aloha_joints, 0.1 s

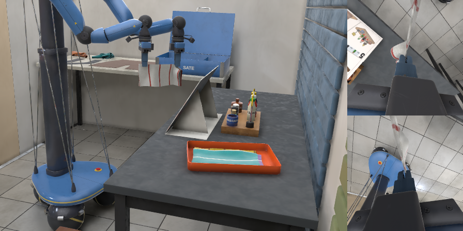R joints -33 26 85 0 -111 -12, 500 56 244, 0 0 -100, 71 -71 0, 2. L joints -3 34 70 0 -104 -132, 631 188 243, 1 0 -100, -71 70 -1, 2. Torso joints 837. Base. Camera 1582 -1631 568, -45 85 -29, 88 48 4
[-0.049, 0.601, 1.222, 0.004, -1.818, -2.301, 0.02, -0.572, 0.450, 1.478, 0.000, -1.931, -0.215, 0.03, 0.837, 0.000, 0.000, 0.000]

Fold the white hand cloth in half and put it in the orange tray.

[-0.054, 0.599, 1.227, 0.001, -1.821, -2.297, 0.00, -0.568, 0.444, 1.489, 0.002, -1.935, -0.218, 0.02, 0.837, 0.016, -0.051, -0.037]
